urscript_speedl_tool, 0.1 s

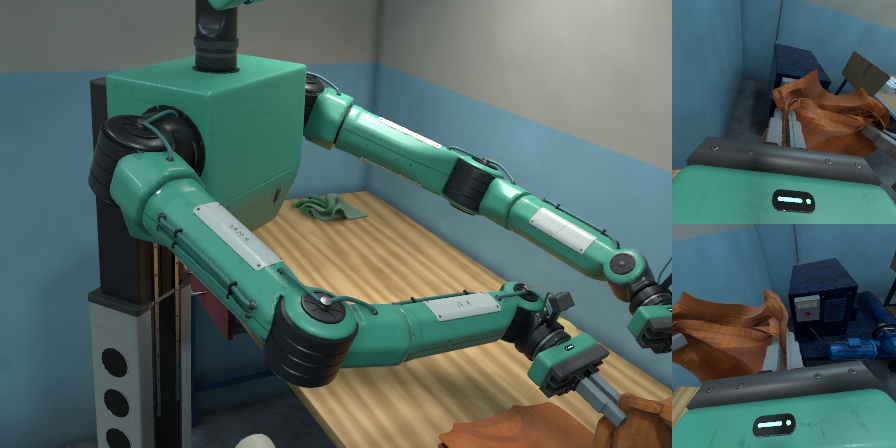R 425 601 870, 58 30 -76, -80 3 -60, 8. L 580 582 953, 30 30 -90, -94 -5 -33, 7. Base. Camera 1696, 2 37 93, 100 -6 0

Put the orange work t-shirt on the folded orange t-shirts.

speedl(in_tool([-0.063, -0.004, -0.048, 0.00, 0.00, 0.00]), a=5) # right
rq_move(238) # right
speedl(in_tool([-0.060, 0.007, -0.046, 0.00, 0.00, 0.00]), a=5) # left
rq_move(244) # left
set_base([0.000, 0.000, 0.00])
